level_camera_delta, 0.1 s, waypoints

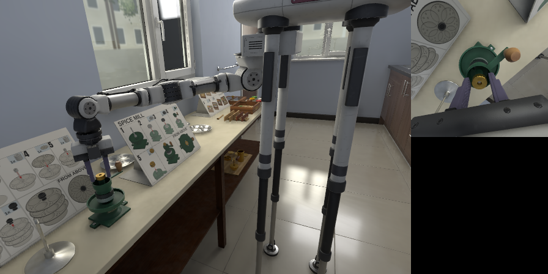R -359 359 640, 1 100 0, 88 -1 48, 37. Base. Camera 515, -2 36 93, 100 6 0

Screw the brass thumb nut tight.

R500500500500501500463 B500500500
